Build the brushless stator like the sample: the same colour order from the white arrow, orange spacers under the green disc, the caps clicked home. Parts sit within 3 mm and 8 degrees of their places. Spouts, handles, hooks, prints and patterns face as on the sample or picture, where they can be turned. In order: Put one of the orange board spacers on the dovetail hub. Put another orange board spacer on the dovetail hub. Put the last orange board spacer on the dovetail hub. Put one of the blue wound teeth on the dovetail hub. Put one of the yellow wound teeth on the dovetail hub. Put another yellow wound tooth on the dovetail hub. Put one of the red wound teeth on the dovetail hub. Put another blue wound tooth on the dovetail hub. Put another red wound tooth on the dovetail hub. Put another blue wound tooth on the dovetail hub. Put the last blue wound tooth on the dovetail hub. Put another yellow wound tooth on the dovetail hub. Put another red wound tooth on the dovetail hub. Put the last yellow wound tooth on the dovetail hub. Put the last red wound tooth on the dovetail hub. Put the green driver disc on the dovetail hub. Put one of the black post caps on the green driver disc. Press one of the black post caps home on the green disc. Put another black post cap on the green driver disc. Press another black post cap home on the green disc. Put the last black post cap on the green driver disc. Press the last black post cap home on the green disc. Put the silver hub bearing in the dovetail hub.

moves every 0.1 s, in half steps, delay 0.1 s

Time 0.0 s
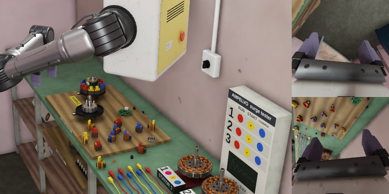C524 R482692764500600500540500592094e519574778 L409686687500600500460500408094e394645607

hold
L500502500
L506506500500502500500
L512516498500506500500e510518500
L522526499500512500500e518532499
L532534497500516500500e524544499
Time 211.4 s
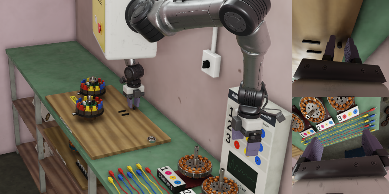C524 R585692583500600500524500403094e565574549 L496766802500600500590500543025e473642818

L500500500
L500500498500500500475
hold
L500500500
hold
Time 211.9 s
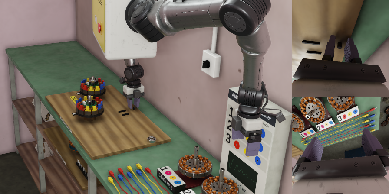C524 R585692583500600500524500403094e565574549 L496766801500600500590500543021e473643818

hold
hold
L500498500
L500488500
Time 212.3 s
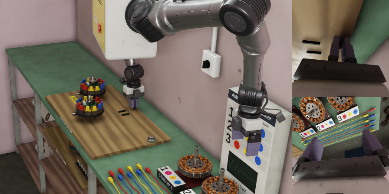C524 R585692583500600500524500403094e565574549 L496766801500600500590500543011e473642818

L500474500
L490456498
L476442491
L455434482
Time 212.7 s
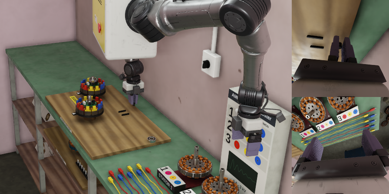C524 R585692583500600500524500403094e565574549 L493757801500600500590500543011e469635820

L437432474
L423432467500498500500
L419434465
L417434465498498500500
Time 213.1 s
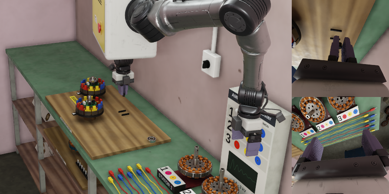C524 R585692583500600500524500403094e565574549 L478742794500600501590499544011e461621823

L415436465
L415450465
L419468463500498500500
L417484463
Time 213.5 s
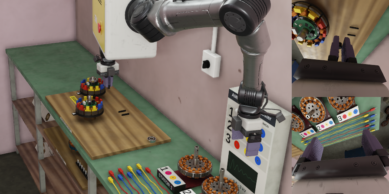C524 R585692583500600500524500403094e565574549 L460731787500600500589500545011e458612823

L417496465
L421500467
L429504469
L447522478500498500500
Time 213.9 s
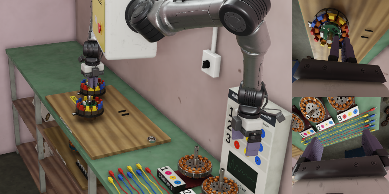C524 R585692583500600500524500403094e565574549 L443731779500600500589500545011e456616822

L468542487
L486552493
L496550498
L500532500
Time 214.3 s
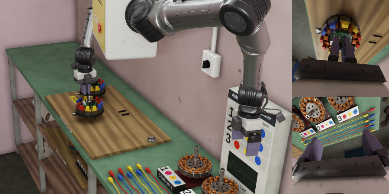C524 R585692583500600500524500403094e565574549 L439741778500600500589500546011e454626820

hold
hold
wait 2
L500502500
L500504500
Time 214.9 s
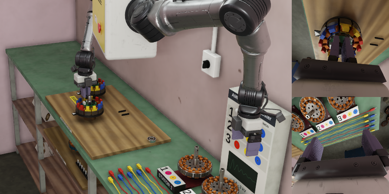C524 R585692583500600500524500403094e565574549 L439742778500600500589500546011e454627820

L500506498
L500508498
L500508500
L500508502
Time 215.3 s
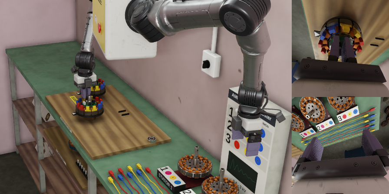C524 R585692583500600500524500403094e565574549 L439743777500600500589500546011e454629819

L500508502e510510500
L500508500e508510500
hold
hold
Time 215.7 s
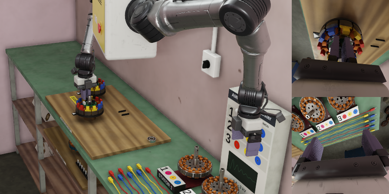C524 R585692583500600500524500403094e564574549 L439745778500600500589500546011e455630819

hold
L500500500500500500510
L500500500500500500507
hold
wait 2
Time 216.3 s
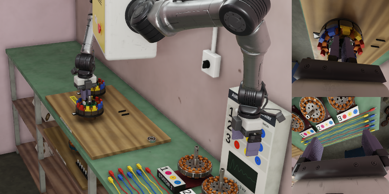C524 R585692583500600500524500403094e564574549 L439745778500600500589500546017e455630819

hold
hold
L500494500
L500488500500500500483
L500490500
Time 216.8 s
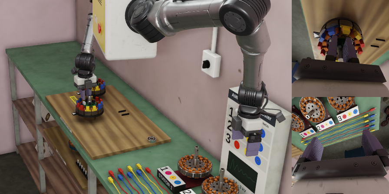C524 R585692583500600500524500403094e564574549 L439744777500600500589500546009e455629819

L500496500
hold
hold
L500502500
L500504500
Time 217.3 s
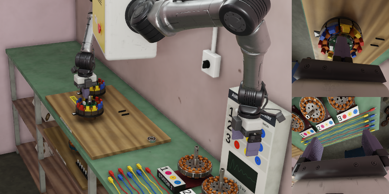C524 R585692583500600500524500403094e564574549 L439743777500600500589500546000e455629819

L500508500
L500510500
L500512500
L500514500
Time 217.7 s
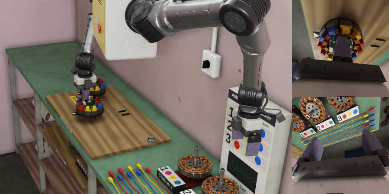C524 R585692583500600500524500403094e564574549 L439744777500600500589500546000e455630819

L500516500
L500516500
hold
hold
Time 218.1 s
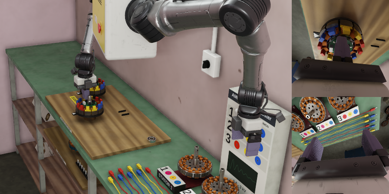C524 R585692583500600500524500403094e565574549 L439745777501600499589500546000e455630819

L500506500
L500498500502500502517
L500496500
hold
hold
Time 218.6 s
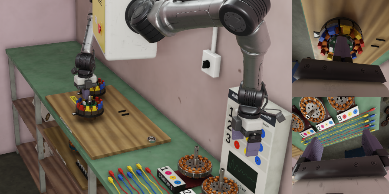C524 R585692583500600500524500403094e564574549 L439744777500600500589500546002e455630819

hold
hold
hold
L500502500
L500504500
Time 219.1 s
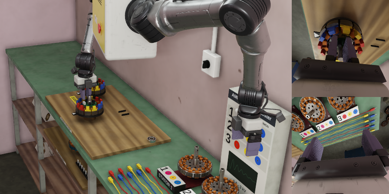C524 R585692583500600500524500403094e564574549 L439744777500600500589500546017e455630819

L500506500
L500506500
hold
hold
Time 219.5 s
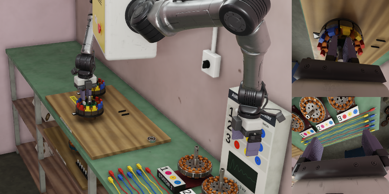C524 R585692583500600500524500403094e564574549 L439745778500600500589500546017e455631819

L500500500500500500483
hold
hold
hold
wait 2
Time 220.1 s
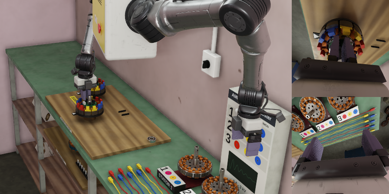C524 R585692583500600500524500403094e564574549 L439745778500600500589500546010e455631819

hold
hold
hold
L500498500
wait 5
L500498500500500500510
L500498500500500500507
hold
hold
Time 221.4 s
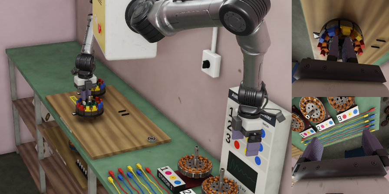C524 R585692583500600500524500403094e564574549 L439745777499600500589500546020e455630819

L500494500
L500484500
L500468500
L500452502
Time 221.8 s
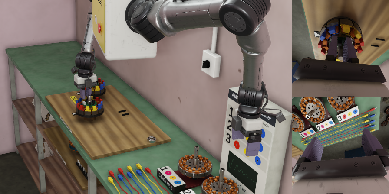C524 R585692583500600500524500403094e564574549 L439741777500600500589500546017e455627820

L506450496
L514460491
L531478477
L551492464
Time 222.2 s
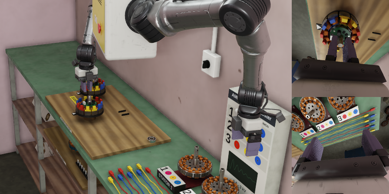C524 R585692583500600500524500403094e564574549 L442733775499600500589500546017e455621822

L568500453500502500500
L576500445
L578500443500502500539
L576500445
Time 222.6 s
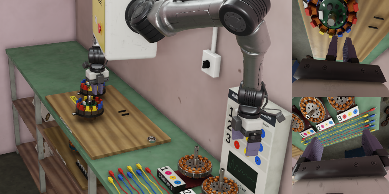C524 R585692583500600500524500403094e564574549 L458733764499600500589500545017e458628821

L578500445
L578500445
L578506443e535562483
L578516445
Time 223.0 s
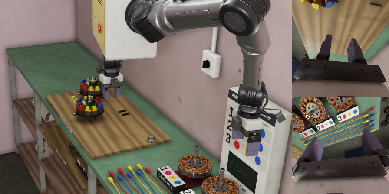C524 R585692583500600500524500403094e565574549 L474733752499600500589500545049e463640817

L580528445498502498500
L576542445
L576552443500500500500
L580556443
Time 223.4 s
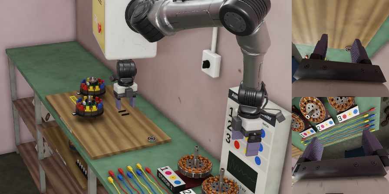C524 R585692583500600500524500403094e565574549 L491741740500600500590500544056e473657810

L578556445
L578554445500502500500
L574554445e560558444
L572554449e558552444
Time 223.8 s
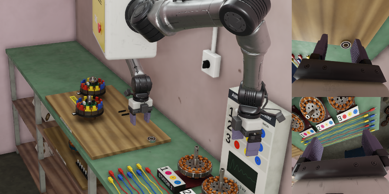C524 R585692583500600500524500403094e565574549 L508754728499600500590501543056e485671797

L560546458e546540452
L539532471
L521518487
L506508496
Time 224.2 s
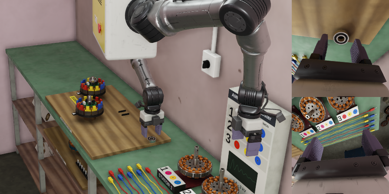C524 R585692583500600500524500403094e564574549 L517761721500600500590500543056e492678789

hold
hold
L500512500
L500524500
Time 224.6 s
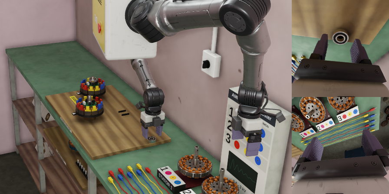C524 R585692583500600500524500403094e564574549 L517762721500600500590500543056e492678789

L498528500
L498524500
L500514502
hold
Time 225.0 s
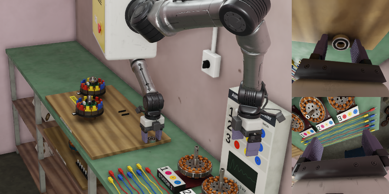C524 R585692583500600500524500403094e564574549 L517767721500600500590500543056e492680787

hold
L500500500500500500460
L500500500500500500460
L500500500500500500460
hold
L500500500500500500460
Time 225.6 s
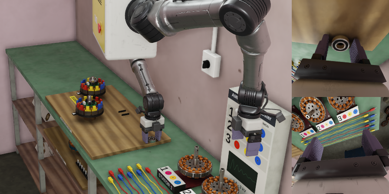C524 R585692583500600500524500403094e564574549 L517767721500600500590500543043e492680787

L500500500500500500460
L500498500
L500490500
L498476502
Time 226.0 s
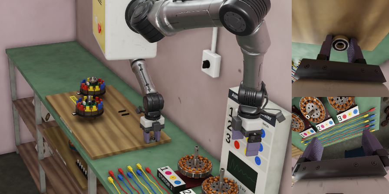C524 R585692583500600500524500403094e564574549 L517767721500600500590500543039e492679787

L492458506
L481444513
L461440527
L442438540
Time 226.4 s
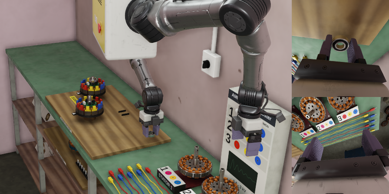C524 R585692583500600500524500403094e564574549 L514757723500600500590500543039e488674794

L432438547
L428438549
L428438549
L426440549e454430550
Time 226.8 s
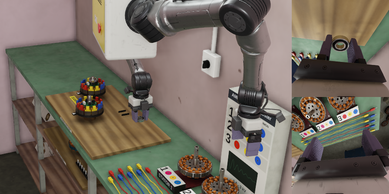C524 R585692583500600500524500403094e564574549 L500744733500600500590500543039e477662806

L426454549
L428470549
L426486549
L428496549
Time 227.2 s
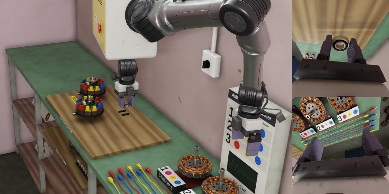C524 R585692583500600500524500403094e565574549 L484735744500600500590500544039e467648814

L426500549
L428500549
L428500549
L428500549
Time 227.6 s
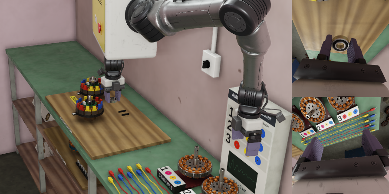C524 R585692583500600500524500403094e565574549 L469735755500600500590500543039e460636818

L426500549
L428500549
L430498547
L436500544
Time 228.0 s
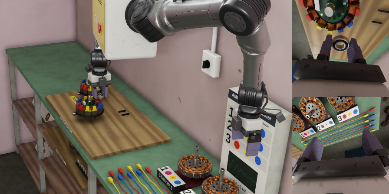C524 R585692583500600500524500403094e565574549 L453735765500600500590500543039e456627820

L455506530
L473510519
L488508508
hold
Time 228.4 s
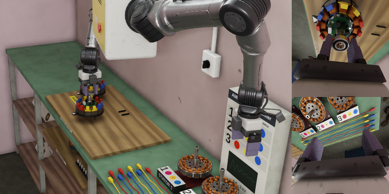C524 R585692583500600500524500403094e565574549 L444736771500600500590500543039e455625820

hold
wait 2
L500502502
L500506502
L500508502
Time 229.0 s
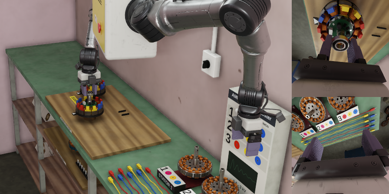C524 R585692583500600500524500403094e565574549 L444737772499600500590501543039e455626820

L500508500
L500508500
L500510500
L500510500
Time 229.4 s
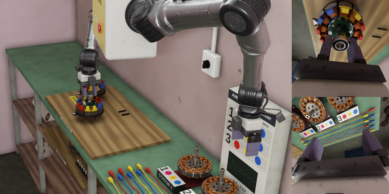C524 R585692583500600500524500403094e565574549 L444738772499600500590501543039e455627820

L500508500
hold
hold
hold
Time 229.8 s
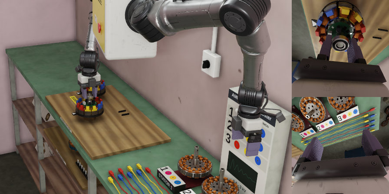C524 R585692583500600500524500403094e565574549 L444740772499600500590501543039e455628820

L500500500500500500510
L500500500500500500507
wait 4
L500498500
L500492500
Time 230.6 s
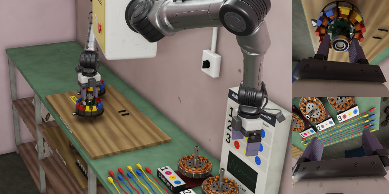C524 R585692583500600500524500403094e565574549 L444740772499600500590501543046e455628820

L500486500
L500486500
L500490500
hold
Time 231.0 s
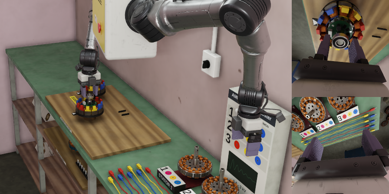C524 R585692583500600500524500403094e565574549 L444737772499600500590501543046e455626820

hold
L500500500500500500476
hold
hold
hold
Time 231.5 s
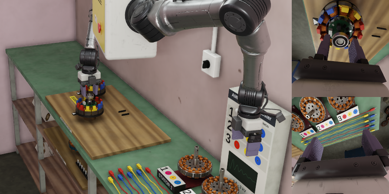C524 R585692583500600500524500403094e565574549 L444737772499600500590501543040e455626820

hold
hold
hold
L500502500
L500506500
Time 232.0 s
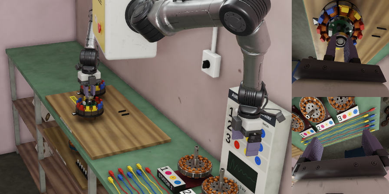C524 R585692583500600500524500403094e565574549 L444737772499600500590501543022e455626820

L500512500
L500516500
L500522500
L500530500
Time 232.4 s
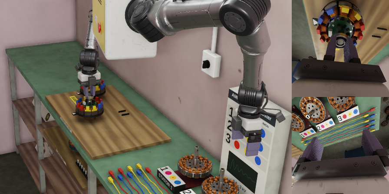C524 R585692583500600500524500403094e565574549 L444738772500600500590501543022e455627820

L500534500
L500534500
L500530500
L500526500
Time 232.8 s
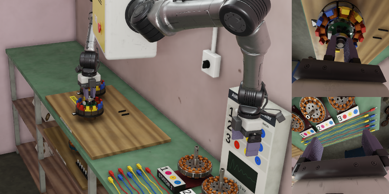C524 R585692583500600500524500403094e565574549 L444741772500600500590501544022e455629819

L500522500
hold
hold
L500508500
L500494500
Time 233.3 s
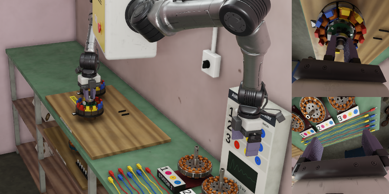C524 R585692583500600500524500403094e565574549 L444741772500600499590500544022e455630819

L500480500
L500466502502500500540
L500448500500500500540
L500432500500500500540
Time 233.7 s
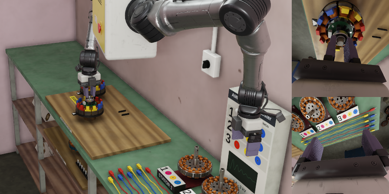C524 R585692583500600500524500403094e565574549 L444736772500600500590500544023e455624821

L500422500500500500540
L500420500500500500534
L500422500
L500426500
